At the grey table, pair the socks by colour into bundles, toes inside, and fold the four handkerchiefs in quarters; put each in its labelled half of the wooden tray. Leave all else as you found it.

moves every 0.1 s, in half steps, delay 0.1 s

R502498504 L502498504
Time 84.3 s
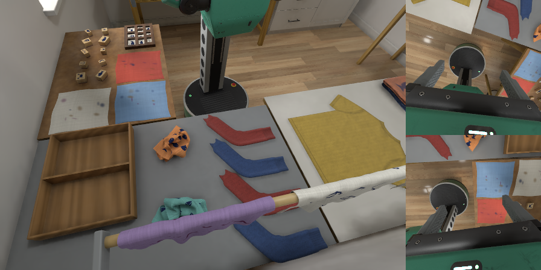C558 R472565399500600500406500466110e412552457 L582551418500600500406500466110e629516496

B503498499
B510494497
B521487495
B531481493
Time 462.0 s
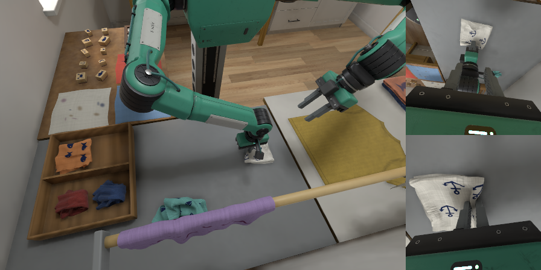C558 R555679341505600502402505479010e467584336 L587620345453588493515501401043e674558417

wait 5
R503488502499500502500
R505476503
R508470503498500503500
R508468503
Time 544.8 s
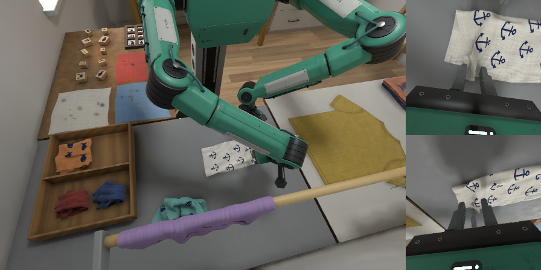C558 R561665330490590541403500477030e484581337 L554679352509591460403500476026e620570369

R501498503
hold
L501500503500500500506
L503500502e508510503
L505500503500500500506e514512505
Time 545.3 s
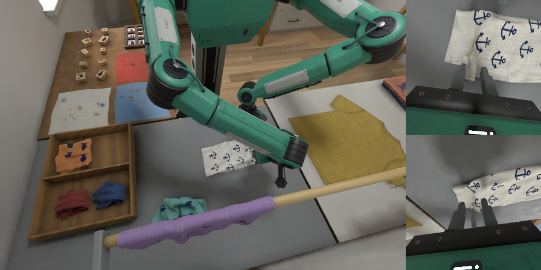C558 R561665330490591541403500477030e484582337 L554679352509591460403500476031e620570370

L506500502e514512505
L508500503500500500506
L508500503
L505500503500500500506
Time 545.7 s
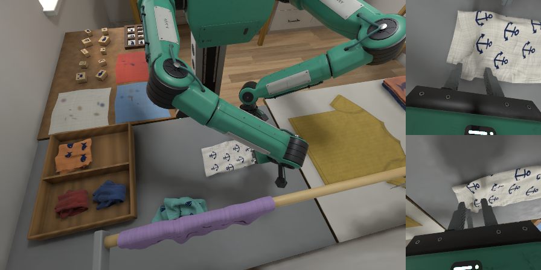C558 R561665330490591541403500477030e484581337 L556679352510591460403500476043e622572370

L505500503
L505500503
L503500502
hold
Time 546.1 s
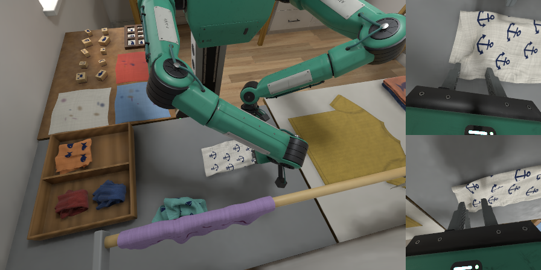C558 R561665330490591541403500477030e484581337 L557679353510591460403500477049e623571371

L502500501
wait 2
L502498501498500499497
L506486499
L508472498500500500494
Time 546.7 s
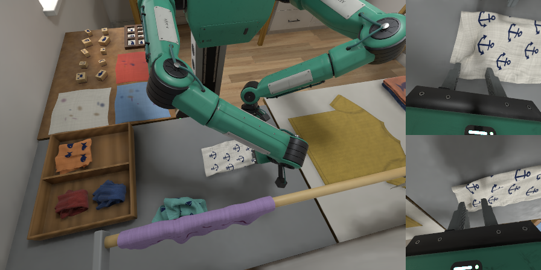C558 R561665330490591541403500477030e484581337 L557679353510591460403500477048e624571371

L509466497499500502497
R499498502 L509466497
L512468496500500500497
L512470496
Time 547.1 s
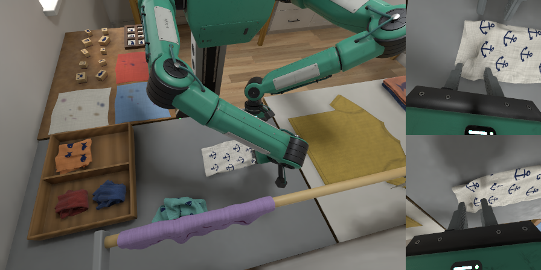C558 R561665330490591541403500477030e484581337 L560672352509591459403499477043e627566373

L504482501
hold
L499498502
hold
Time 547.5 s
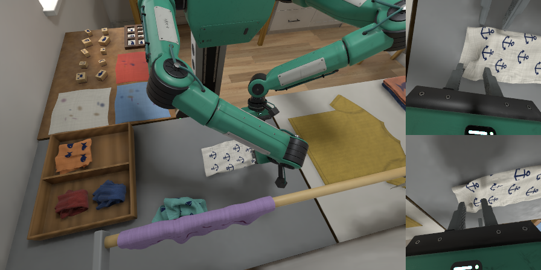C558 R561665330490590541403500477030e484581337 L561668352509591459403499477040e629563374

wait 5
L497500501
hold
L499498502
hold
R499500504500500500490
R502510518
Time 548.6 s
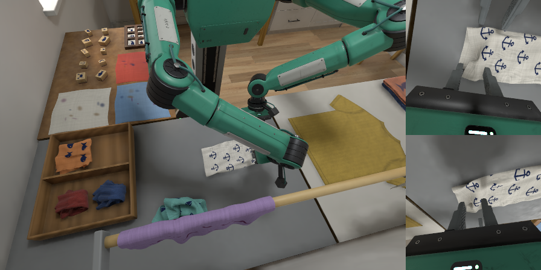C558 R561665330490591541403500477030e484581337 L561668351509591459403500477040e629563374

R504522529500500500493
R505526532e511508502
R504524529e511510502
R502522518
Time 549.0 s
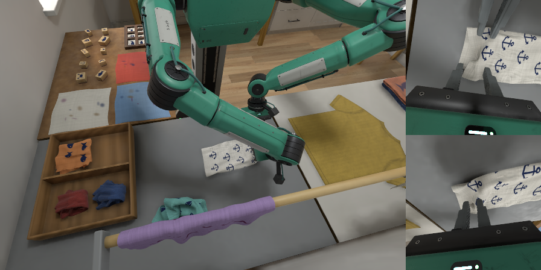C558 R562669334490590541403500477014e485583337 L561668351509591459403500477040e629563374

R500520510
R498518506
R499516504
R498516503
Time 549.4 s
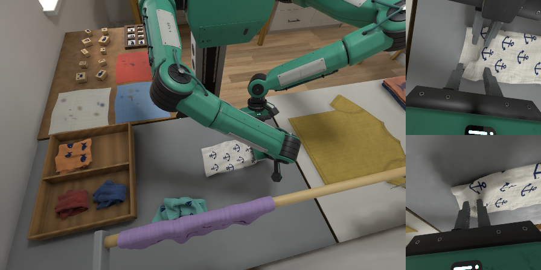C558 R562674338490590542403500477014e485585338 L561668351509591459403499477040e629563374

R498516503
R498514503
R499512502
hold
